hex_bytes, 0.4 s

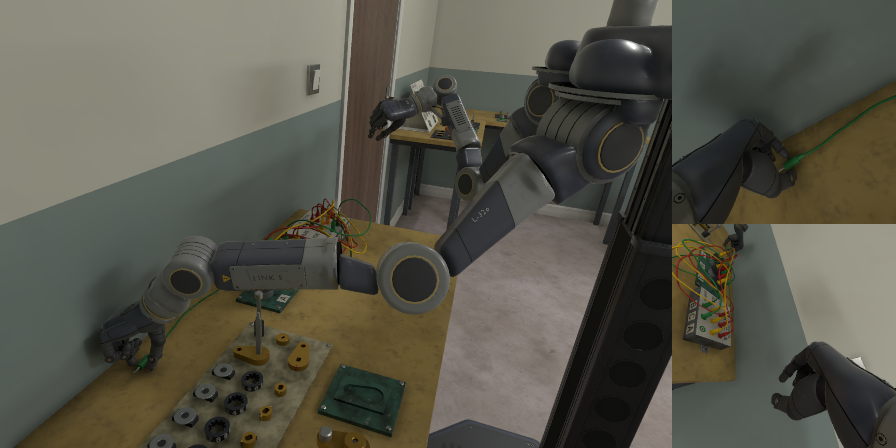R 135 281 1306, -53 81 26, -76 -32 -57, 8, tips 15 30 125, 16 63 126, 6 43 74, -10 40 66, -22 39 59. L -293 518 574, -2 100 1, 98 2 -19, 10, tips 15 -29 124, 15 -63 126, 6 -44 75, -10 -40 66, -21 -39 59. Base. Camera 1333, 2 40 91, 100 -6 0

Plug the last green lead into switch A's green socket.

800800800800800800EA1800800800800800800800800800800800800800800800800800800800800800FFF7FF7BD803811870803800800800800800800800800800800800800
